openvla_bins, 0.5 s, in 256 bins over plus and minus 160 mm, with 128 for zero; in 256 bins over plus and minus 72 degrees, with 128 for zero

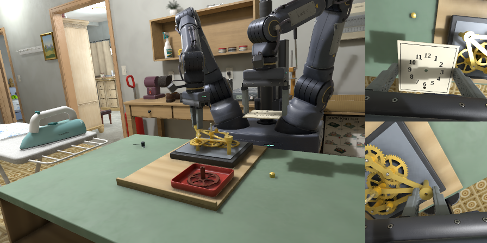R 53 12 919, 8 97 22, -50 -16 85, 22. L 240 -32 740, 8 97 22, -84 -5 54, 99. Base. Camera 311, -8 -97 -22

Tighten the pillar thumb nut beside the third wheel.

127 128 128 136 225 150 0 128 128 128 128 128 128 207 128 128 128
